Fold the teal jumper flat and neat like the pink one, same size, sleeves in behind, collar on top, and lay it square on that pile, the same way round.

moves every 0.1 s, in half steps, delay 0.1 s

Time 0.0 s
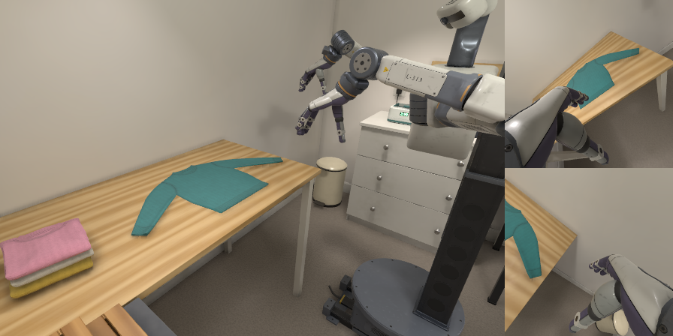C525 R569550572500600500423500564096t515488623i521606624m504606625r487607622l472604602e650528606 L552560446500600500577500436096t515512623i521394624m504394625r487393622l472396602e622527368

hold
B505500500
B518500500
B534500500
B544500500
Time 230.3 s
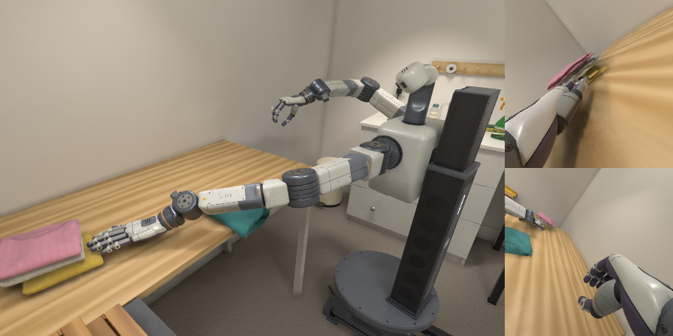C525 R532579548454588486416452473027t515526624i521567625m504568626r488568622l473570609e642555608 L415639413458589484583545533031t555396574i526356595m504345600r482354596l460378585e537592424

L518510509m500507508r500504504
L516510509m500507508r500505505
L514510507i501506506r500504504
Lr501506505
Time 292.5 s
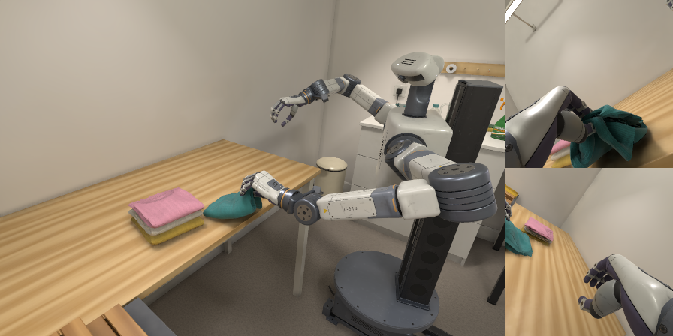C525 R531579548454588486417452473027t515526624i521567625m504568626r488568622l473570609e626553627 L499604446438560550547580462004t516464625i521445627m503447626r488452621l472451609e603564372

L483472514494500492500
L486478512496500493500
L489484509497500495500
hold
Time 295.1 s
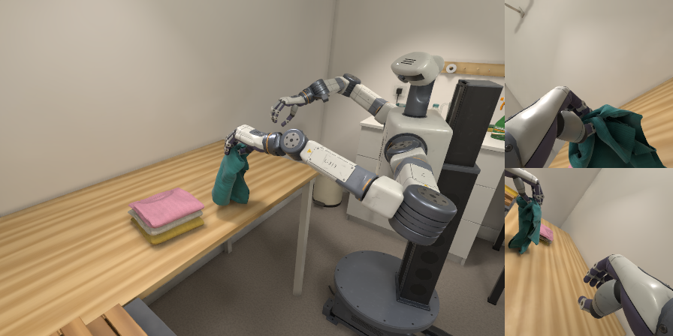C525 R531579547454588486416452473027t515526624i521567625m504568626r488568622l473570609e625553627 L486574458438571533562571466004t516464625i521445627m503447626r488453621l472451609e584581376

L485470510500476500500
L481474503500476500500
L479476497500476500500
L476480492500476500500
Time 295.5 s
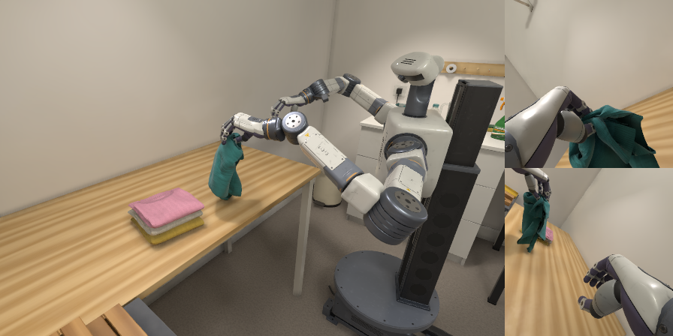C525 R531579548454588486417452473027t515526624i521567625m504568626r488568622l473570609e625553627 L482568459433571522567570478004t515464625i521445627m503447626r488453621l472451609e574585382

L473482489500474500500
L470484487498474501500
L468486485498476501500
L468490485500476500500
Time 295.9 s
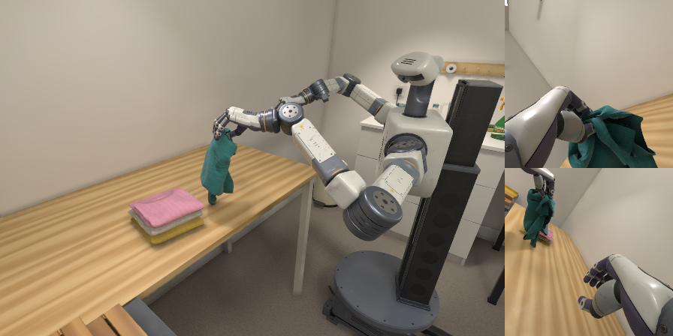C525 R531579548454588486417452473027t515526624i521567625m504568626r488568622l473570609e625553627 L476564456430571509570570490004t515464625i521445627m503447626r488453621l472451609e566587389

L467492486500476500500
L464494485500476500500
L463494484500476500500
L460496483500474500500
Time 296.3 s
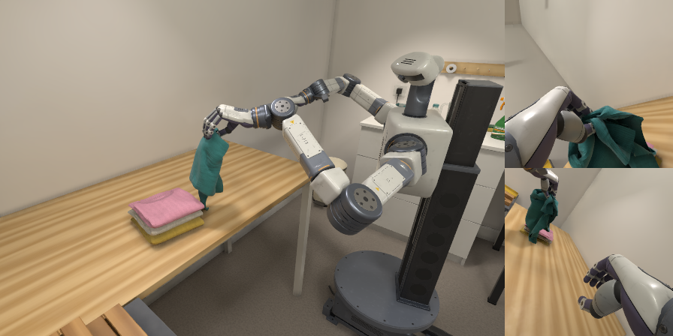C525 R531579548454588486416452473027t515526624i521567625m504568626r488568622l473570609e625553627 L469562452430571497571570503003t515464625i521445627m503447626r488453621l472451609e559589396

L457498483498474501500
L456496481499476503500
L455496479500476500500e474494534
L454496478500476500500
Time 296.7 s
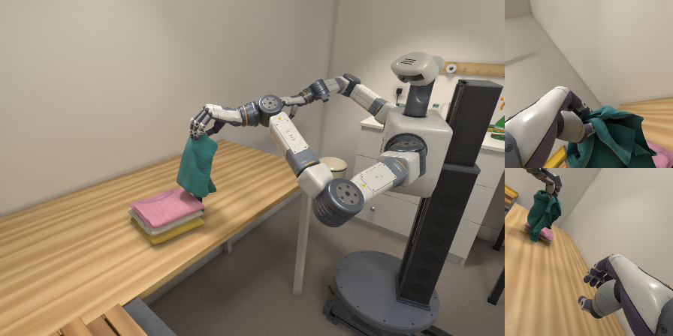C525 R531579548454588486416452473027t515526624i521567625m504568626r488568622l473570609e625553627 L459562448431571484569571516003t515464625i521445627m503447626r488453621l472451609e552589404

L451496477500476500500
L451500477500476500500
L453500476498476501500
L455500475499478503500
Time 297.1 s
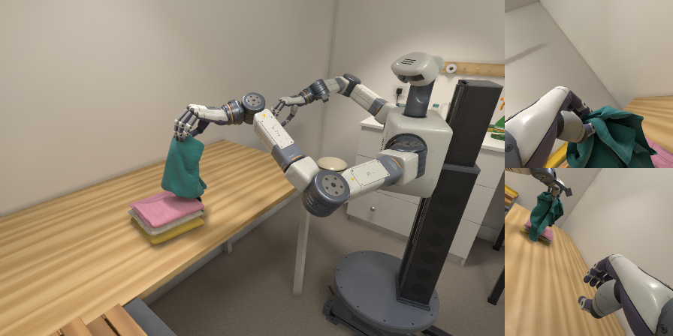C525 R531579548454588486416452473027t515526624i521567625m504568626r488568622l473570609e625553627 L449561442436571472566570528003t515464625i521445627m503447626r488453621l472451609e546587413

L453500473501482502500
L453500473500484500500
L453502473498486501500
L452504472498486501500
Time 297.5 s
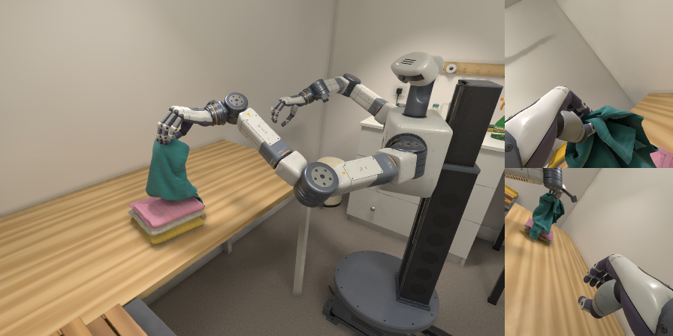C525 R531579547454588486417452473027t515526624i521567625m504568626r488568622l473570609e625553627 L439562436440571464561570537003t515464625i521445627m503447626r488452621l472451609e543585421

L457504471501486502500
L462504475501488502500
L470502479498490501500
L477502487498494501500
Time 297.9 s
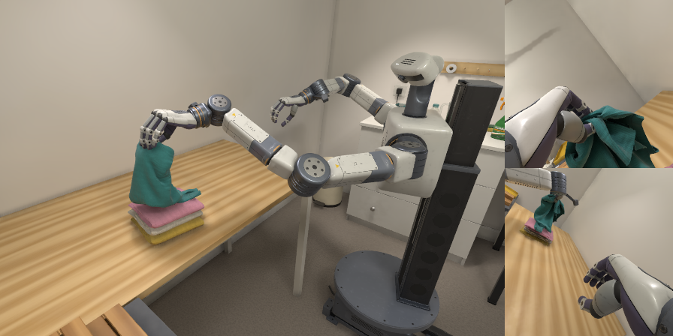C525 R531579547454588486416452473027t515526624i521567625m504568626r488568622l473570609e625553627 L430563430443571458557570542003t515464625i521445627m503447626r488452621l472451609e540582429

L488500493
L498500497500498500500
hold
L500500500
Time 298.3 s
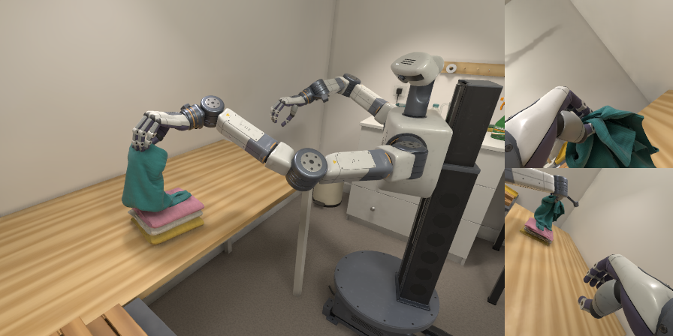C525 R531579547454588486417452473027t515526624i521567625m504568626r488568622l473570609e625553627 L428563428444571457556571543003t514464625i521445627m503447626r488452621l472451609e539581431

hold
hold
hold
hold
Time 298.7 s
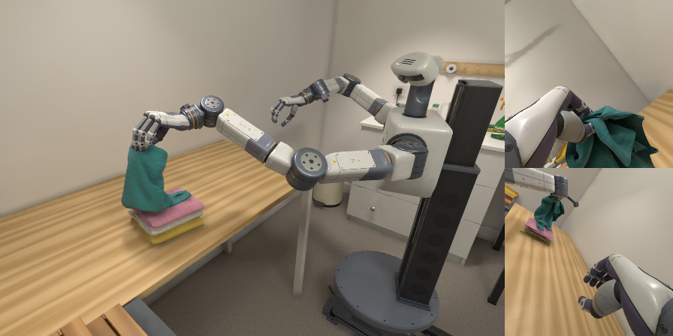C525 R531579547454588486417452473027t515526624i521567625m504568626r488568622l473570609e626553627 L428563428444571456556571543003t514464625i521445627m503447626r488452621l472451609e539581431

hold
hold
hold
hold
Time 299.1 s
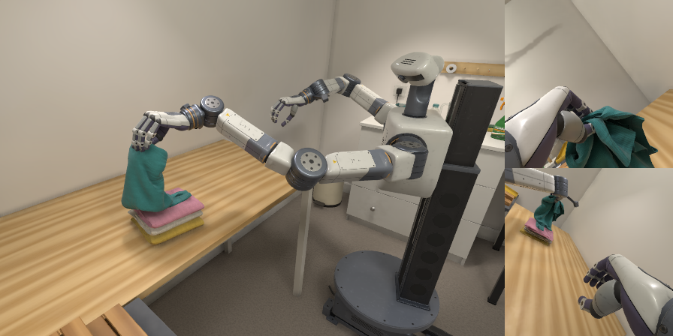C525 R531579548454588486417452473027t515526624i521567625m504568626r488568622l473570609e626553627 L428563428444571456556571543003t514464625i521445627m503447626r488452621l472451609e539581431

hold
hold
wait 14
R500498500 L500498500
R500488500e500488500 L500488500e500490500
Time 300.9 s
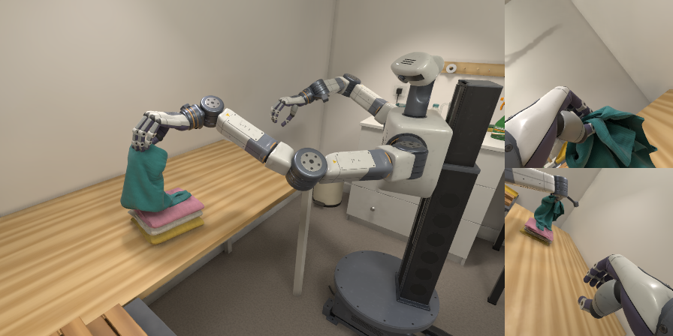C525 R531579548454588486416452473027t515526624i521567625m504568626r488568622l473570609e626553627 L428563428444571456556571543003t514464625i521445627m503447626r488452621l472451609e539581431

R500472500e500472500 L501472502e500474500
R502456499e500460500 L501456502e500460500
R503448501e502454499 L503446501e499452503
R501452502e502456499 L500450500e499454503
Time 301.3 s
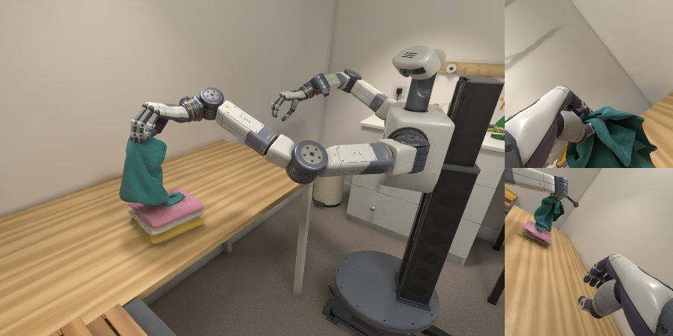C525 R531570547454588486417452473027t515526624i521567625m504568626r488568622l473570609e626545626 L428554428444571456556571543003t514464625i521445627m503447626r488452621l472451609e539573431

R498460501e500460500 L500458500e500460500
R498462501e500460500 L500462500e500462500
R500460500e500460500 L500462500e500460500
R502462499e500462500 L500462500e500462500
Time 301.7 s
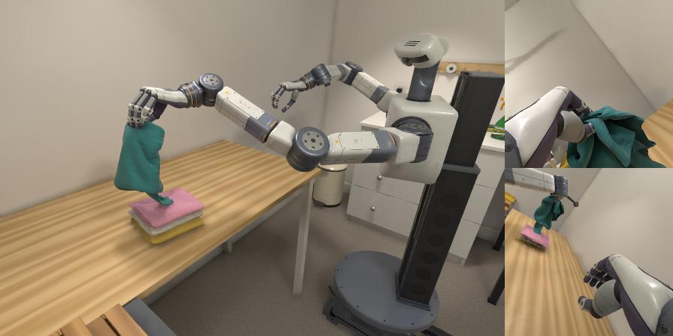C525 R531561548454588486416452473027t515526624i521567625m504568626r488568622l473570609e626536626 L428545428444571456556571543003t514464625i521445627m503447626r488452621l472451609e539564432

R500472500e498466501 L500470500e501468497
R500488500e498480501 Le501482494
hold
L500502500
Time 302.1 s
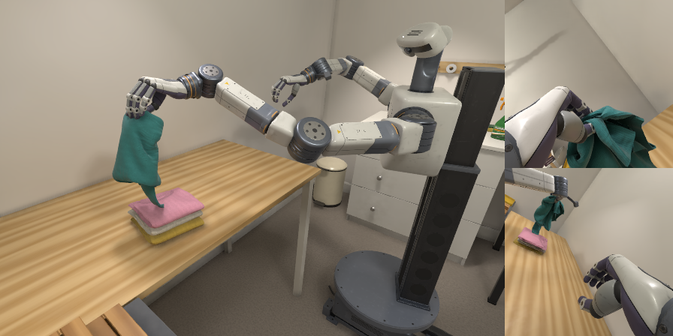C525 R531558547454588486416452473027t515526624i521567625m504568626r488568622l473570609e626532627 L428542428444571457556571543003t514464625i521445627m503447626r488452621l472451609e539560431

hold
hold
hold
hold
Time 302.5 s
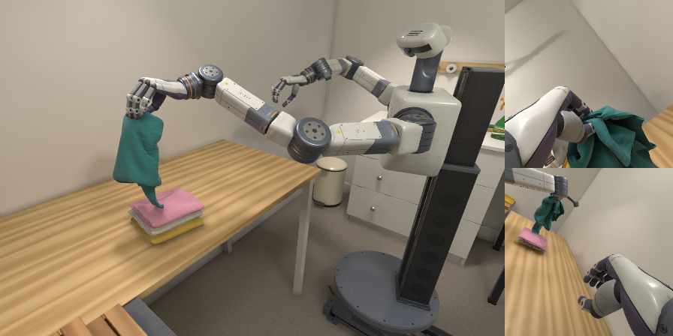C525 R531558548454588486417452473027t515526624i521567625m504568626r488568622l473570609e626532627 L428542428444571456556571543003t514464625i521445627m503447626r488452621l472451609e539560431

hold
hold
hold
hold
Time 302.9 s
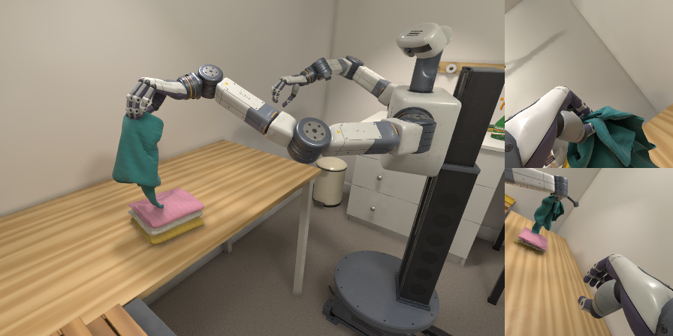C525 R531558548454588486417452473027t515526624i521567625m504568626r488568622l473570609e626532627 L428542428444571456556571543003t514464625i521445627m503447626r488452621l472451609e539560431

hold
hold
hold
hold
hold
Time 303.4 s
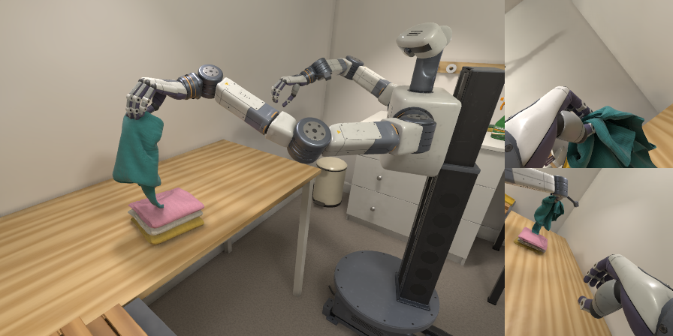C525 R531558548454588486417452473027t515526624i521567625m504568626r488568622l473570609e626532627 L428542428444571456556571543003t514464625i521445627m503447626r488452621l472451609e539560431

hold
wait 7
R508500512500502500500 L506500513502502499500
R514500524 L510500527
R523500538501504497500 L518500541502502499500
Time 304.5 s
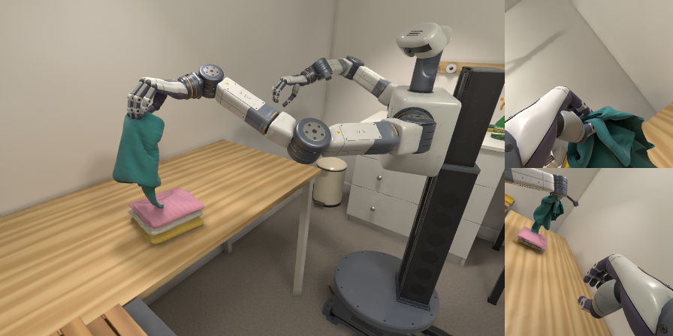C525 R533558550454588486416452473027t515526624i521567625m504568626r488568622l473570609e628532628 L429542431444571458557570543003t514464625i521445627m503447626r488452621l472451609e539560431

R528502546501506497500 L523502552502502496500
R531504551501506497500 L527506559502502496500
R532504556501506497500 L526508562502502496500
R535504556501506497500 L528510563504504495500
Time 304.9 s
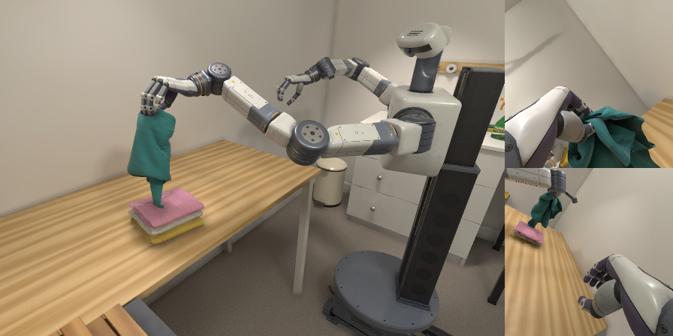C525 R539559561455589489414454477027t515526624i521567625m504568626r488568622l473570609e638535633 L434543443445573460559568543003t515464625i521445627m503447626r488452621l472451609e539562433

R535504556501506497500 L528510563504504495500
R535504553501506497500 L528512563504504495500
R535504553501506497500e555512514 L526514562e496504515
R534506552501506497500e557510513 L528516561502504496500
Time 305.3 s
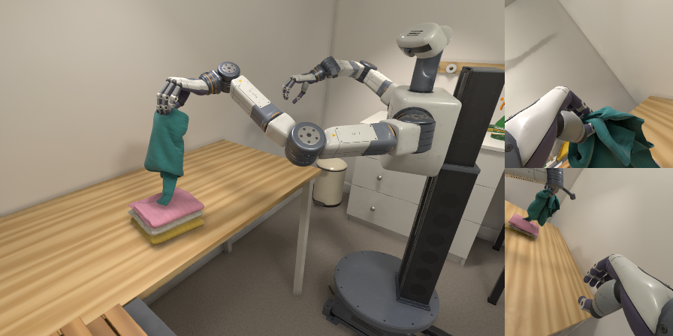C525 R547560573457590491412456481027t515526624i521567625m504568626r488568622l473570609e651538638 L440546457446576463562565543003t515464625i521445627m503447626r488452621l472451609e538564437

R533506550501506497500 L527516559504504495500
R535506549501506497500 L527522559504504495500
R535506549501504497500 L524526558504502495500
R534506547501504497500 L524528558503502493500
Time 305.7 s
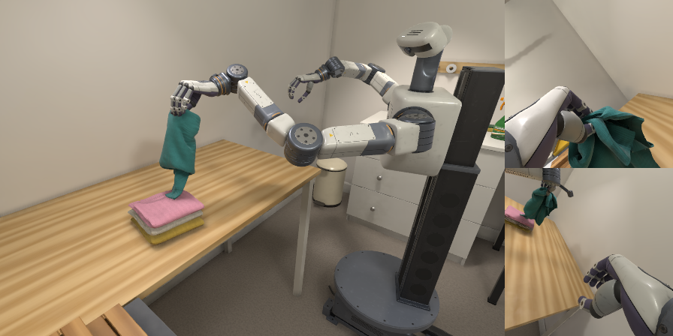C525 R554561584458590493411457484027t515526624i521567625m504568626r488568622l473570609e662543640 L446551470448578466565562543003t515464625i521445627m503447626r488452621l472451609e537567442

R534506547501504497500 L524532558501504494500
R534508547501504497500 L526534557502504496500
R534508547501504497500 L525536556504504495500
R534508544501504497500 L526538554504502495500
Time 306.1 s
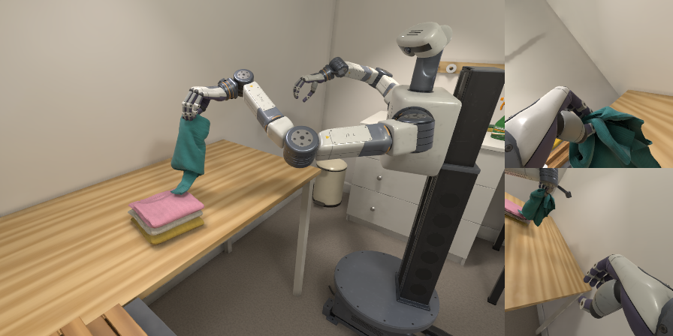C525 R562563594459591494410459487027t515526624i521567625m504568626r488568622l473570609e673548641 L451558482450581469569559542003t515464625i521445627m503447626r488452621l472451609e537571447

R533508543501504497500 L526538554504502495500
R532508541501504497500 L527538552503504493500e501516523
R532508541501506497500 L528538553e503516522
R533508538 L530536552502502496500e503518527
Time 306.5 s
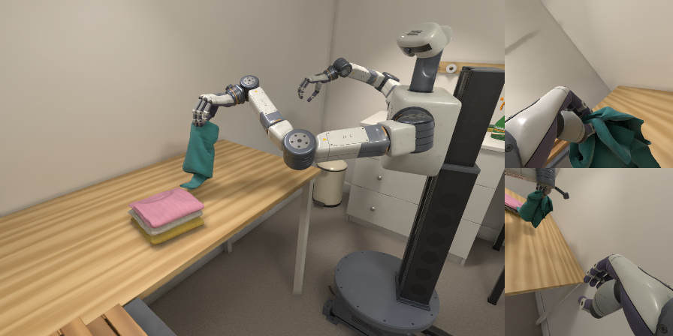C525 R569564604461592496409460490027t515526624i521567625m504568626r488568622l473570609e683554640 L457567494452583472572556542003t515464625i521445627m503447626r488452621l472451609e537575453

R532508537499504498500 L531536551502502496500e503516527
R533508538499504498500 L531536551502502496500
R534508540501506497500 L533534550502502496500
R534508540 L533536550502502496500
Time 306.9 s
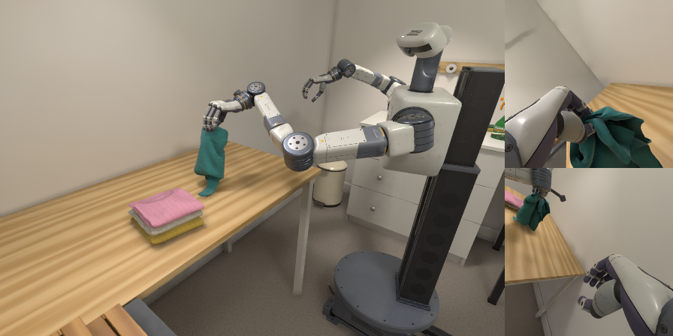C525 R576566612462592497408462493027t515526624i521567625m504568626r488568622l473570609e691558638 L464575506453585474574553542003t515465625i521446627m503447626r488452621l472451609e538579459

R532508537500504500500 L533536550502500496500
R529508536500504500500 L533538550502500496500
R525508531501506497500 L535538549502502496500
R521506524 L535538546502502496500e509516528
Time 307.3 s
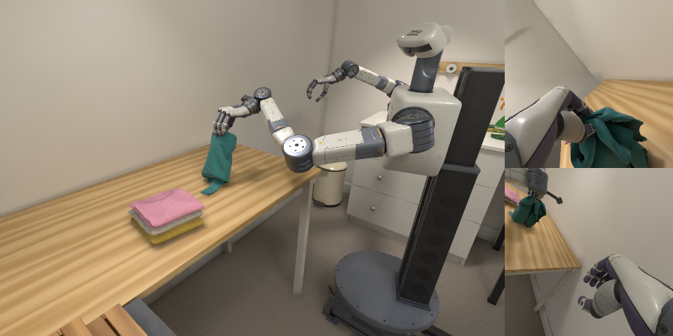C525 R582568620462593498407462496027t515526624i521567625m504568626r488568622l473570609e698562635 L471583517455586476575551542003t515465625i521446627m503447626r488452621l472451609e540584466

R515504516500504500500 L534540544e509514528
R511504512500504500500 L535542542
R507504507 L536544543
R504502507 L536544541
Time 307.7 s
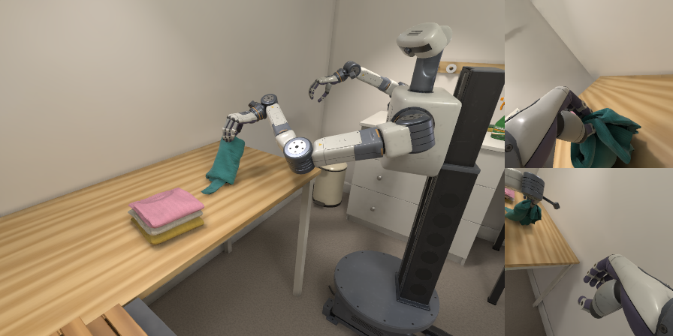C525 R585569623463593500407463498027t515526624i521567625m504568626r488568622l473570609e701564634 L479592526456587476576550542003t515465625i521446627m503447626r488452621l472451609e543588472

R503502505 L536546541498500501500
R503502505500502500500 L535546539
R504502502 L535548539
R504500502 L536546541498500501500
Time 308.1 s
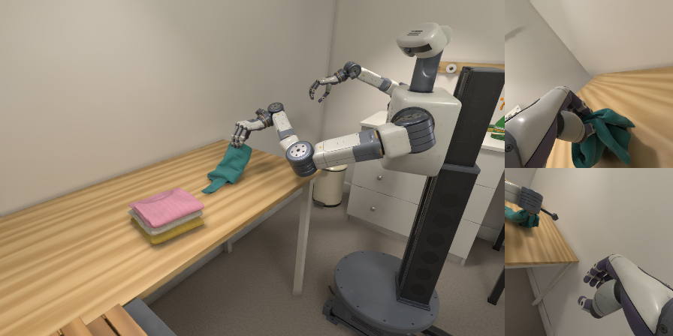C525 R586569624463593500407463499027t515526624i521567625m504568626r488568622l473570609e702565633 L487602535455586476575551541003t515465625i521446627m503447626r488452621l472451609e547593478

R502500503500502500500 L538546540
L538544540499500503500e520516530
R501500502 L538544542499500503500
L539542544499500503500
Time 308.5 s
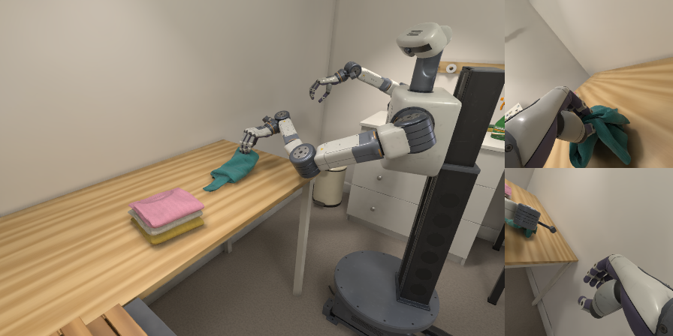C525 R586569624463593500407463500027t515526624i521567625m504568626r488568622l473570609e702565633 L495612544453585475574553541003t515465625i521446627m503447626r488452621l472451609e551598485

R503500501 L540540543498500504500
R503500501 L536536541
L532532537499500503500
L526526528499500503500e518504527
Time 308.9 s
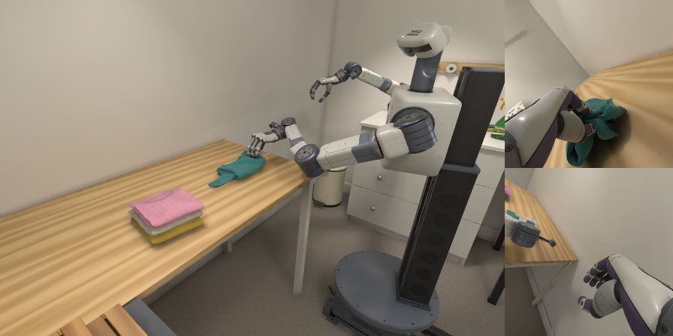C525 R586569624463593500407463500027t515526624i521567625m504568626r488568622l473570609e703565633 L503620552451583474573555540003t515465625i521445627m503447626r488452621l472451609e558601493

L522520522e512498518
Re497506499 L511510512
L503504505500500500500
L500500500
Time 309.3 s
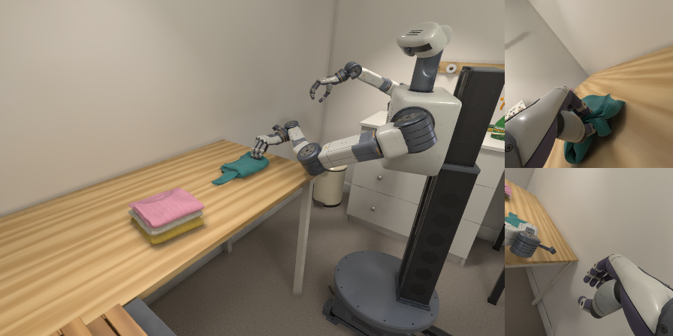C525 R586569624462593500407462500027t515526624i521567625m504568626r488568622l473570609e702566633 L505623555450583473572556540003t515465625i521445627m503447626r488452621l472451609e559601496

hold
hold
L501498502501502497500
L504498502502504496500t504468486i499519492m501508496r500499500l499497500
L506498501502504496500t502487495i500505497m501498498r499492500l499491501
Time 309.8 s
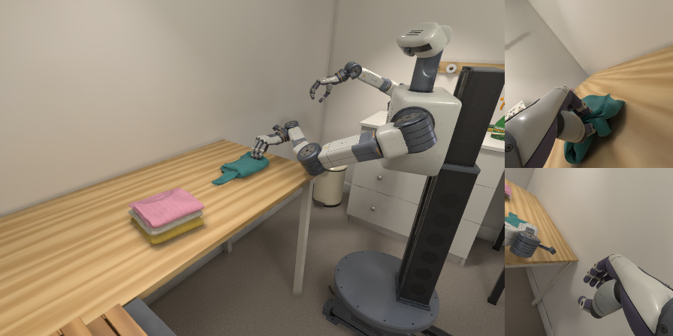C525 R586569624463593500407463500027t515526624i521567625m504568626r488568622l473570609e702566633 L506622555451583474573556539003t515465625i520445627m503447626r488452621l472451609e559601495

L507498503502504496500t501505499i501491499m501489499r500487501l499484501
L505498504501504497500t501510499i502491498m501488499r500483501l500484500
L505498504501506497500t500511500i501488498m500488500l501490499e491496494
L508498504502506496500m500494500l501494499e489494491
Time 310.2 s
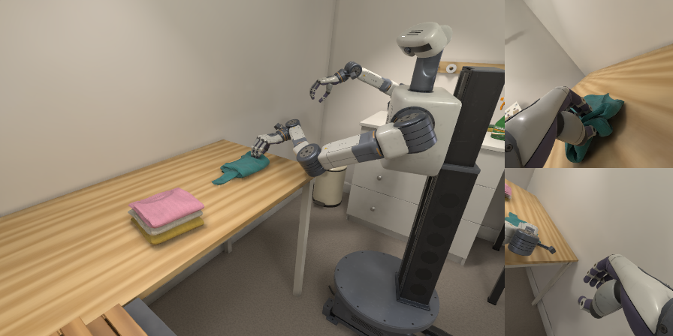C525 R586569624463593500407463500027t515526624i521567625m504568626r488568622l473570609e702566633 L507622556452585476576553537019t515471624i521437625m504436625r488436622l471434610e558601494

L511496505502506496500t500502500i500496500e492494491
Lt500499500i500500501m500501500
Lt500497500i500498501m500499501r500502500l500502500
Lt500492499i499500500m500501500
